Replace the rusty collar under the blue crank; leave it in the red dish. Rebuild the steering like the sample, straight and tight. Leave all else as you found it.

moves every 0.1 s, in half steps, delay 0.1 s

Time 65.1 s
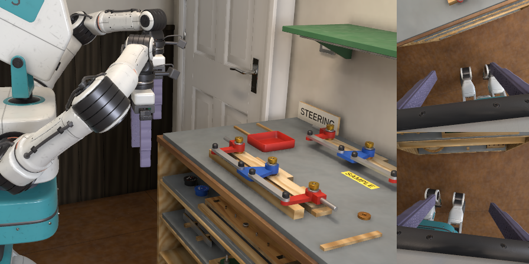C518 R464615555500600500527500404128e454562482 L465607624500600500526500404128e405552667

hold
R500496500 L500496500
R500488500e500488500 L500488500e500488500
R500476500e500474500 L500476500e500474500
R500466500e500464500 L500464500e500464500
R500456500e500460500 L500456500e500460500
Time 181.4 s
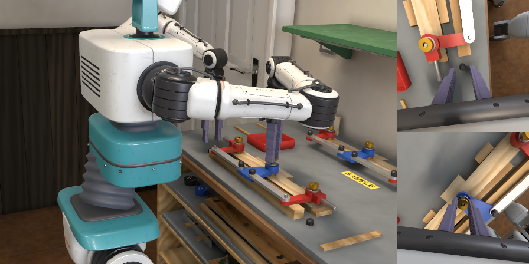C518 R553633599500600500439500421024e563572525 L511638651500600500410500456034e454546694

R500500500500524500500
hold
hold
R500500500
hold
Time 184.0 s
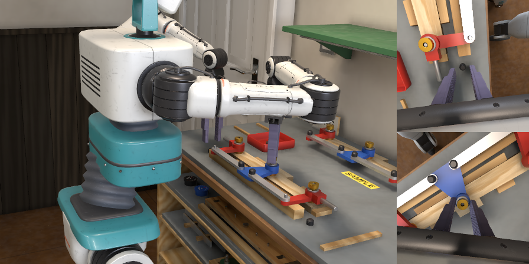C518 R553633600500600500514500599034e563569525 L511638652500600500410500456034e454546694

R500500500500382500500
R500500500500382500500e501492498
R500500500500382500500
R500498500500390500466
R500500500500432500500
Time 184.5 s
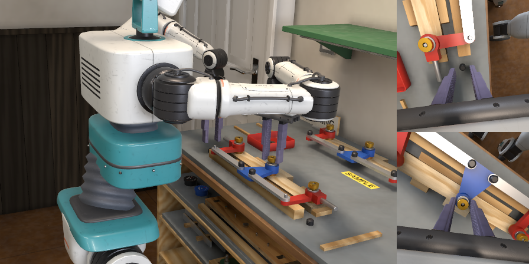C518 R553633600500600500417500555034e563568525 L511638651500600500410500456034e454547694

R500502500500476500500
hold
hold
hold
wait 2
R500500500500550500500
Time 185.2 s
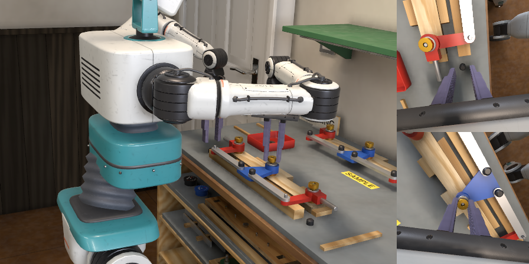C518 R553633600500600500404500527024e563568525 L511638651500600500410500456034e454546694

R500500500500600500500e500498500
R500500500500616500500
R500500500500618500500
R500500500500620500500e500502500
R500500500500618500500
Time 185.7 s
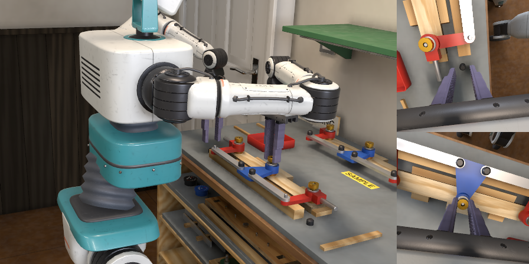C518 R553633599500600500454500589024e563568525 L511638651500600500410500456034e454546694

R500500500501618498500
R500500500501618498500e500500500
R500500500500618500500
R500500500500618500500
R500500500500618500500e500500500
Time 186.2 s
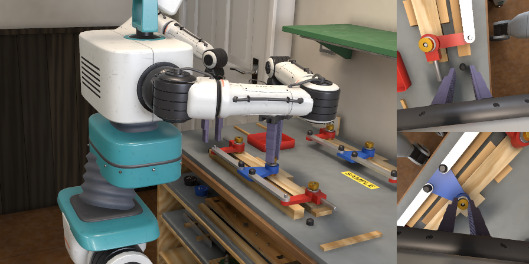C518 R553633599500600500560500580024e563569525 L511638651500600500410500456034e454546694

R500500500500620500500
R500500500501620498500
R502500501501618498500
R502500501500618500500e500500500
R502500501500618500500
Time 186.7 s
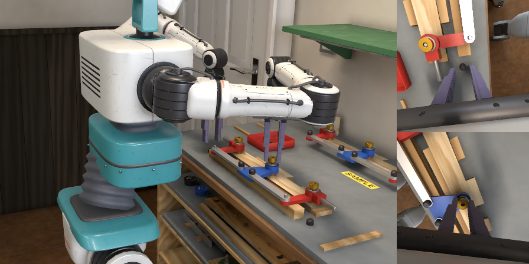C518 R553633599500600500598500480024e563570525 L511638652500600500410500456034e454546694

R502500501500618500500
R502500501500618500500
R502500501498618499500e500500500
R502500501498620499500
R502500501499620497500
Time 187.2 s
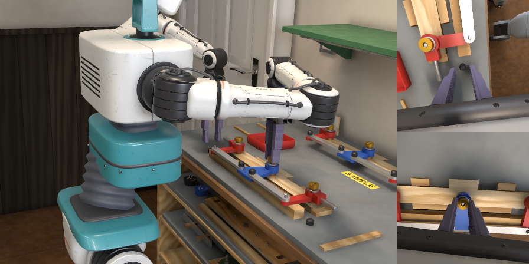C518 R553633599500600500525500403024e563571525 L511638651500600500410500456034e454546694

R502500501499618497500e500500500
R502500501500618500500
R502500501500610500510
R502500501500568500500
R500500500500524500500
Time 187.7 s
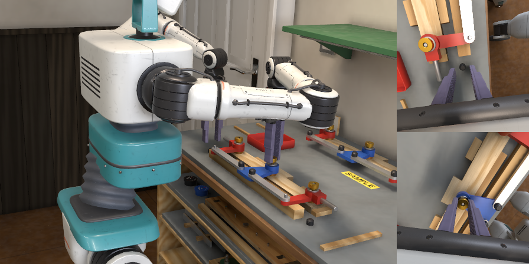C518 R553633600500600500425500434024e563572525 L511638651500600500410500456034e454546694

hold
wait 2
R500500500
hold
hold
R500500500500450500500
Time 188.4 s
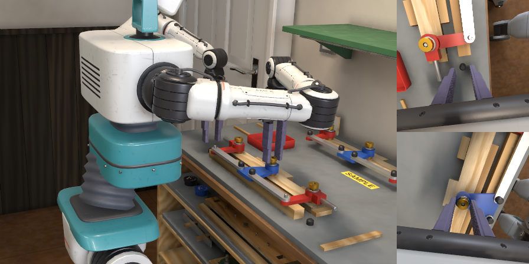C518 R553633600500600500418500442034e563572525 L511638652500600500410500456034e454546694

R500500500500400500500e501488498
R500500500500384500500
R500500500500382500500
R500500500500382500500
R500500500500382500500
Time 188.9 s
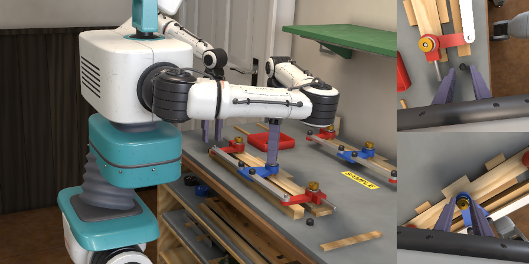C518 R553633600500600500486500401034e563571525 L511638652500600500410500456034e454546694

R500500500500382500500e501490498
R500500500500382500500
R500500500499382502500
R500500500499382502500
R500500500500382500500
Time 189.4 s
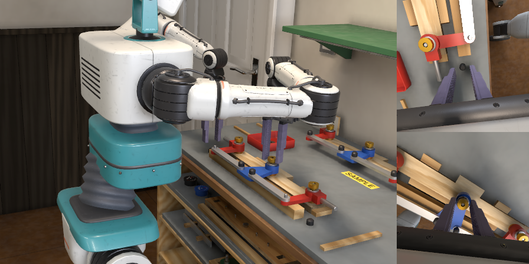C518 R553633600500600500583500444034e563570525 L511638651500600500410500456034e454546694

R500500500500382500500e500494500
R500500500500382500500
R500500500500382500500
R500502500500380500500e500496500
R500500500500380500500
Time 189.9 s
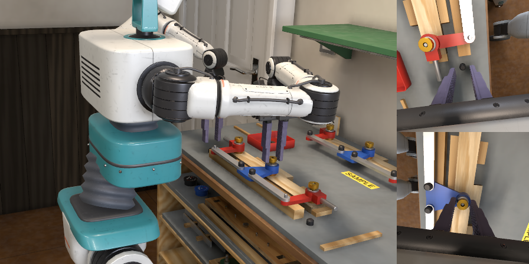C518 R553633600500600500586500551034e563569525 L511638652500600500410500456034e454546694

R500500500500382500500
R500500500500382500500
R500500500500382500500e501490498
R500500500500382500500
R500498500500382500500
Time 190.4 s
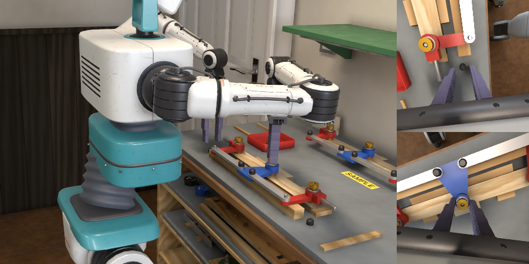C518 R553633600500600500491500600034e563568525 L511638651500600500410500456034e454546694

R500498500500382500500
R500500500499382502500
R500500500499390502466e501496496
R500500500502432501500
R500500500500476500500
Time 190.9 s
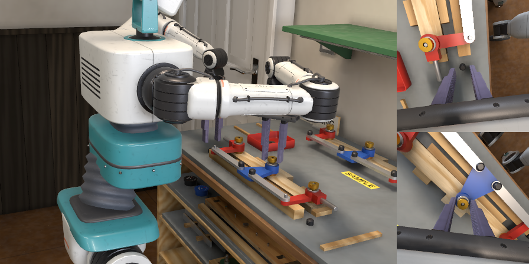C518 R553633600500600500407500537034e563568525 L511638651500600500410500456034e454546694

hold
hold
hold
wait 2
R500500500500550500500
R500500500500600500500
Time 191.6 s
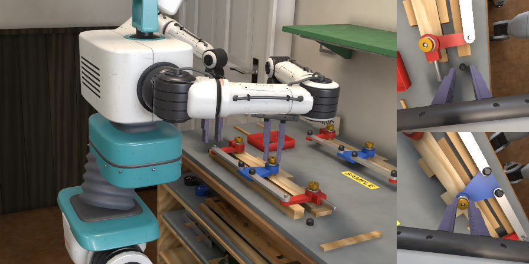C518 R553633599500600500404500527024e563568525 L511638651500600500410500456034e454546694

R500500500501618498500e500500500
R500500500501618498500
R500500500501618498500
R500500500500618500500e500502500
R500500500500618500500
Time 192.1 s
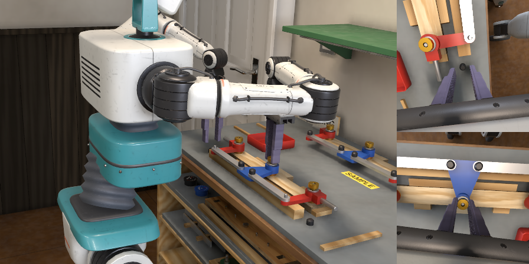C518 R553633599500600500475500597024e563569525 L511638652500600500410500456034e454546694

R500500500500618500500e500500500
R500500500500618500500
R500500500500618500500
R500500500500620500500e500502500
R500500500500620500500
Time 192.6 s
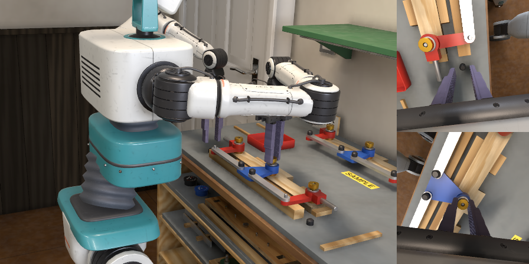C518 R553633599500600500576500565024e563569525 L511638651500600500410500456034e454546694

R500500500498618499500
R500500500498618499500e499500504
R502500501501618498500
R502500501501618498500
R502500501500618500500e500502500
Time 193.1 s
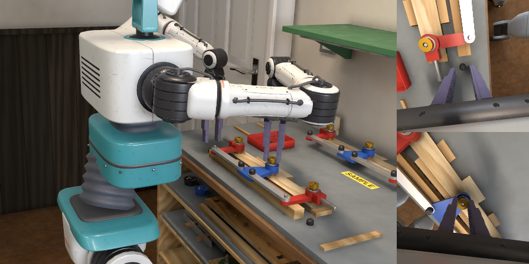C518 R553633599500600500591500459024e563570525 L511638651500600500410500456034e454546694

R502500501500618500500
R502500501499618497500
R502500501499620497500e500498500
R502500501500620500500
R502500501500618500500
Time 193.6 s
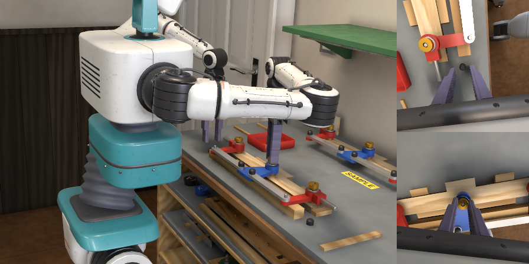C518 R553633599500600500502500400024e563571525 L511638651500600500410500456034e454546694

R500500500500618500500
R500500500501610498510
R500500500500568500500e500498500
R500500500500524500500
hold
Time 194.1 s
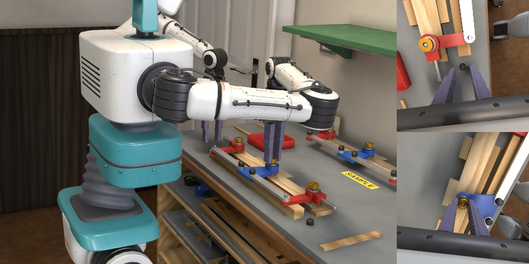C518 R553633599500600500419500441024e563572525 L511638652500600500410500456034e454546694

hold
hold
hold
hold
R500500500500450500500
R500500500500400500500
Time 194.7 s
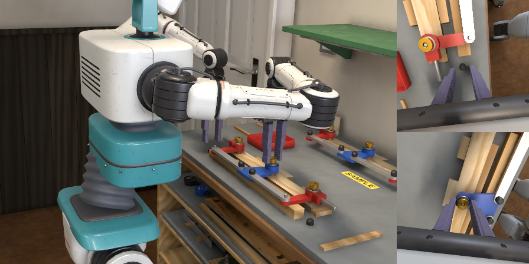C518 R553633599500600500421500439034e563572525 L511638651500600500410500456034e454546694

R500500500500384500500
R500500500500382500500e501490503
R500500500500382500500
R500500500500382500500
R500500500499382502500
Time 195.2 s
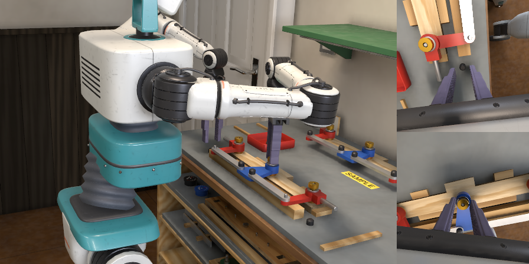C518 R553633599500600500519500402034e563571525 L511638651500600500410500456034e454546694

R500500500498382499500
R500500500500382500500e500494500
R500500500500382500500
R502500501500382500500
R500502500500382500500e501492503
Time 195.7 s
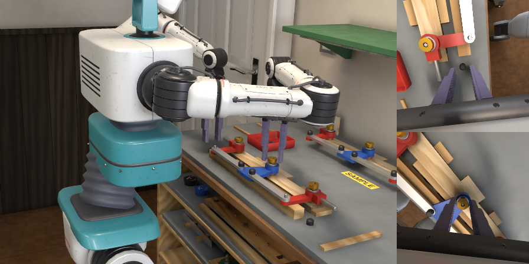C518 R553633600500600500597500475034e563570525 L511638652500600500410500456034e454546694

R500500500500382500500
R500498500500382500500
R500500500500380500500
R500502500500380500500
R500500500500382500500e500494500
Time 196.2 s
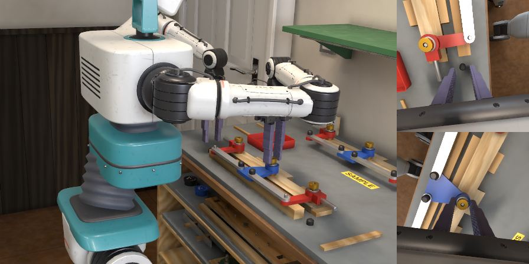C518 R553633600500600500564500577034e563569525 L511638651500600500410500456034e454546694

R500500500500382500500
R500500500500382500500
R500500500500382500500
R500500500500382500500e500494500
R500500500500382500500
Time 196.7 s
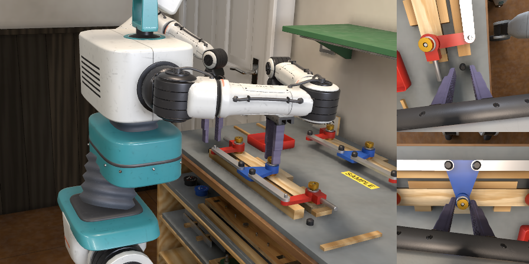C518 R553633600500600500459500591034e563569525 L511638652500600500410500456034e454546694

R500500500500382500500
R500500500500390500466
R500500500500432500500
R500500500500476500500
hold
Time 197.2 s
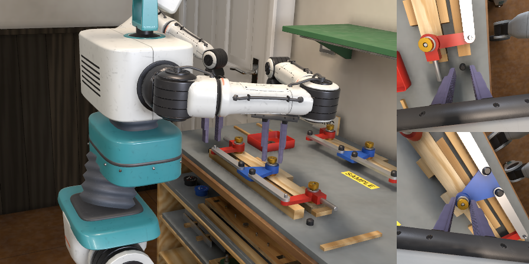C518 R553633600500600500404500528034e563568525 L511638651500600500410500456034e454546694

hold
hold
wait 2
R500500500500546500500e501492498
R500500500500592500500
R500500500500608500500
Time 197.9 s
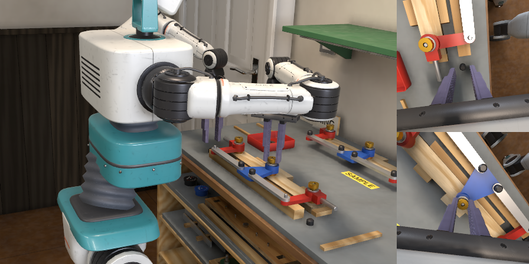C518 R553633600500600500413500549024e563568525 L511638651500600500410500456034e454546694

R500500500500608500500
R500500500500608500500
R500500500501608498500e500498500
R500500500501608498500
R500500500500608500500
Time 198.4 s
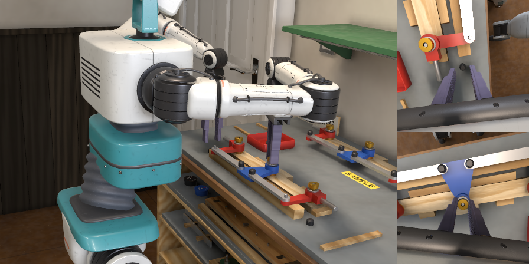C518 R553634599500600500497500600024e563568525 L511638651500600500410500456034e454546694

R500500500500610500500
R500500500500610500500e500500500
R500498500500608500500
R500498500500608500500
R500498500500608500500
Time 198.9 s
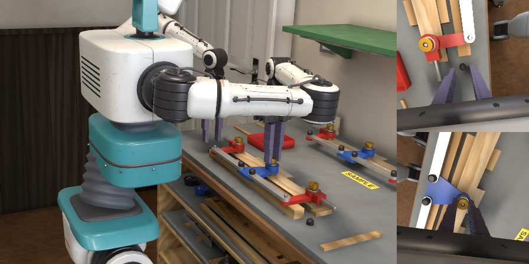C518 R553634599500600500584500554024e563569525 L511638652500600500410500456034e454546694

R500498500501608498500e500500500
R500498500501610498500
R502498501500606500500e500498500
R502498501500584500500
R502498501500564500500
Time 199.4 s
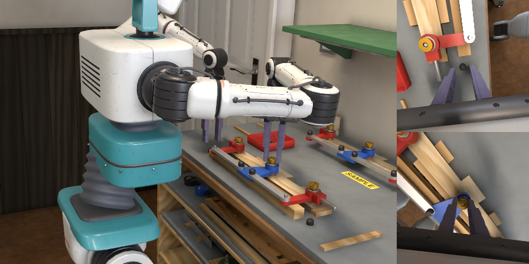C518 R553634599500600500591500459024e563570525 L511638651500600500410500456034e454546694

R500498500500556500500
R500498500500552500500
R500500500500490500500
hold
hold
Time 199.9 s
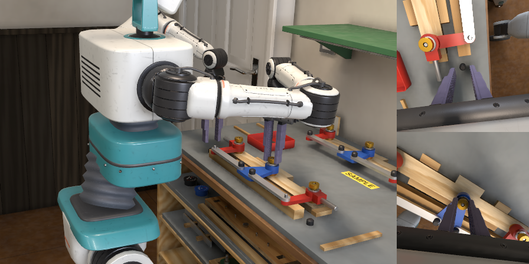C518 R553634600500600500579500438024e563571525 L511638651500600500410500456034e454546694

hold
R498500499500496500500
R498500499500498500500
R498500499500508500500
R500500500500518500500
R500500500500526500500
R500500500500530500500
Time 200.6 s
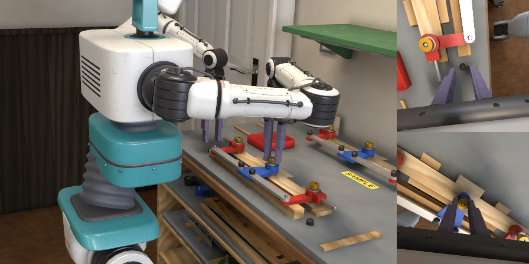C518 R553634599500600500576500435024e563571525 L511638651500600500410500456034e454546694

R500500500500530500500
R500500500500528500500
R500500500500518500500
hold
hold
